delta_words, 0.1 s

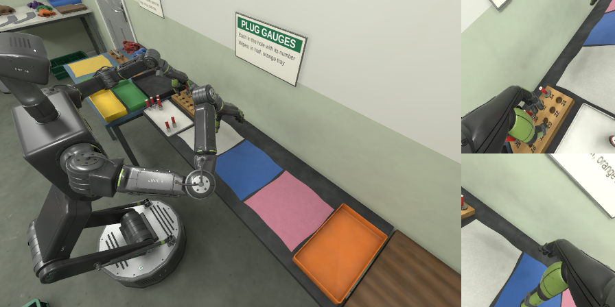R -23 616 701, 0 100 0, 77 0 64, 96, tips 15 -12 123, 21 106 124, 4 106 125, -13 107 122, -28 104 102. L -261 654 1000, 1 100 1, -96 1 -27, 27, tips 15 -26 124, 24 -68 125, 7 -68 125, -10 -40 66, -22 -39 59. Base. Camera 794, -1 75 66, 100 1 0

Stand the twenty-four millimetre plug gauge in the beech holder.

R right 0 tipaway 0 L left 35 away 7 ccw 1 open 1t500500500i500500500m500500500r500500500l500500500 B500500500
